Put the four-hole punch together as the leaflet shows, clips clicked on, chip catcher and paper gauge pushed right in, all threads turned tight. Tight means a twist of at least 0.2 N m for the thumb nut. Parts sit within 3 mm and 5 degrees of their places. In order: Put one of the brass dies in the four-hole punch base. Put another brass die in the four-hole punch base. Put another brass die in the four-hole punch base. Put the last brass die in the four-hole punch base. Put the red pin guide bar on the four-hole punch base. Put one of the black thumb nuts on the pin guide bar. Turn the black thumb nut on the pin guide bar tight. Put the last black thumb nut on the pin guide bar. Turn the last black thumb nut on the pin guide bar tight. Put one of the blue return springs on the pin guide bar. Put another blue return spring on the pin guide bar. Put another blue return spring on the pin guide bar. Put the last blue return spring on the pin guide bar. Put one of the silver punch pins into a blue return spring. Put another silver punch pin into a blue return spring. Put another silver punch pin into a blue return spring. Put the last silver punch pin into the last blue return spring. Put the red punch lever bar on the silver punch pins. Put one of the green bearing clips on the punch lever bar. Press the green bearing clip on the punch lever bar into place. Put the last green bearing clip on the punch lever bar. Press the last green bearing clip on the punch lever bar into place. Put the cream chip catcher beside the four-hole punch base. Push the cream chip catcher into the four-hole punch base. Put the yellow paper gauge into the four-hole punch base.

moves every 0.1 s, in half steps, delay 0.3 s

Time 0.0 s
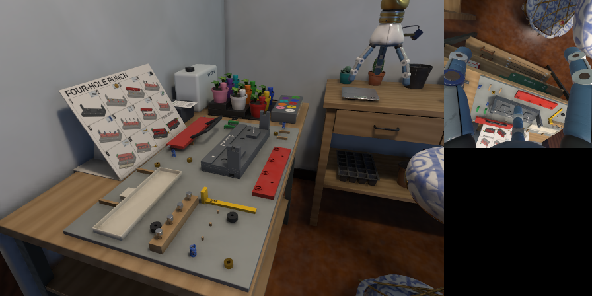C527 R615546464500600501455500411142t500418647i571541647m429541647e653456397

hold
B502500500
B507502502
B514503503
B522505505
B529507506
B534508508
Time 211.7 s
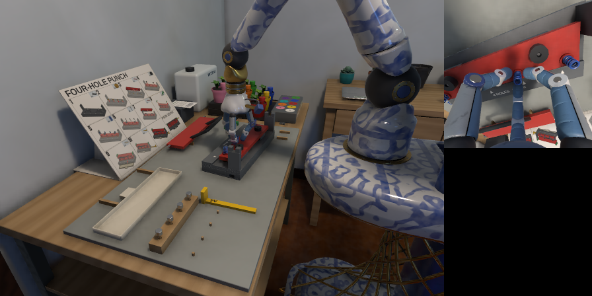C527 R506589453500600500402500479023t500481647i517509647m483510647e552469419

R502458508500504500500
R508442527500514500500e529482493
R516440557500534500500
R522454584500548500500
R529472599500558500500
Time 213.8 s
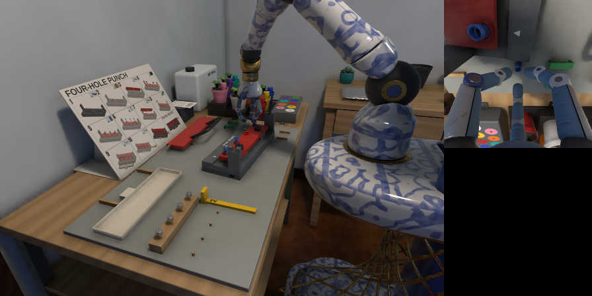C527 R523594507500600500437500578023t500480647i517510647m483510647e541484444

R498528503
R498532503
R500528500
R501522498
R502518501
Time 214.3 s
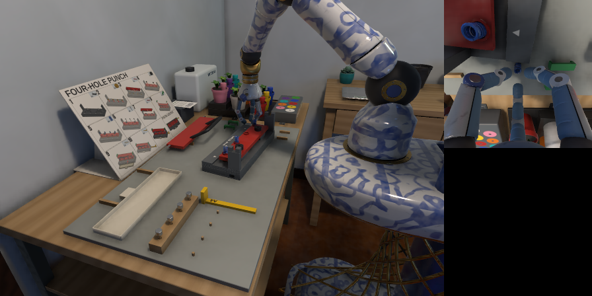C527 R522597508500600500437500578023t500480647i517510647m483510647e540486445

R500512500
R500508500
hold
R500502500
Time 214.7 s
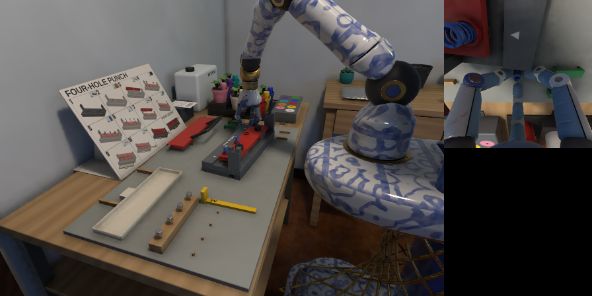C527 R522602508500600500437500578023t500480647i517510647m483510647e539488447

hold
hold
hold
hold
hold
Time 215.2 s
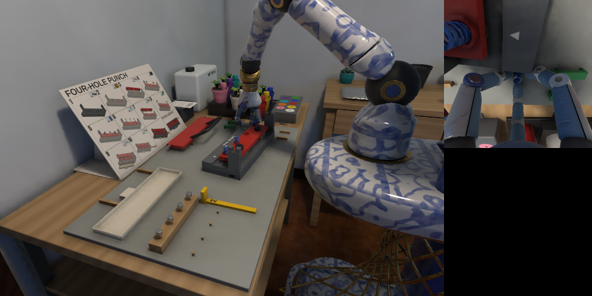C527 R522604508500600500437500578023t500480647i517510647m483510647e539489447

R499500497
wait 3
Rt500503500i497498500m503498500
Rt500505500i495497500m505497500
Rt500505500
Rt500505500i495497500m505497500
Rt500505500i495497500m505497500
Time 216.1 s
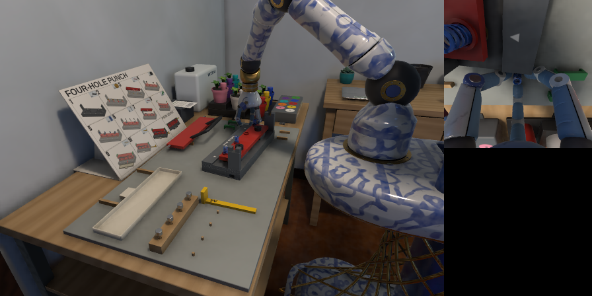C527 R522604508500600500437500578022t500481647i517510647m483510647e539489447

Rt500505500i495497500m505497500
Rt500502499i497498498m503499498
Rt500504497i493496495m507496495
R500496500t500507496i490494493m509495494
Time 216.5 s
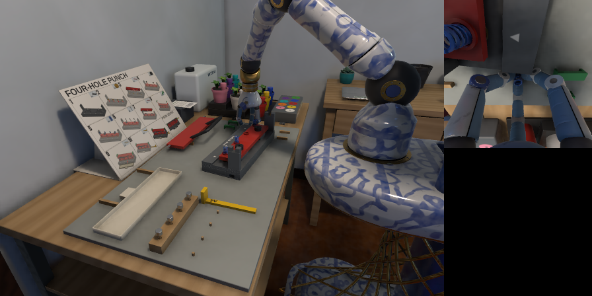C527 R522604508500600500437500578011t500487647i512507648m489506647e539489447

R500478500
R501456498i491495495
R499432490500504500500
R496416475500506500500
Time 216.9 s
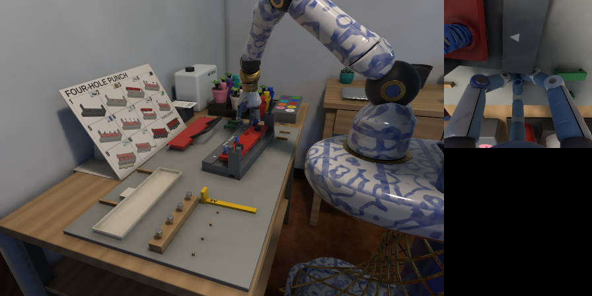C527 R522603508500600500437500578008t500487647i511506647m490505646e539489447

R492420449500510500500
R488434429500516500500
R485456413498520499500e519464426
R483478403499522497500
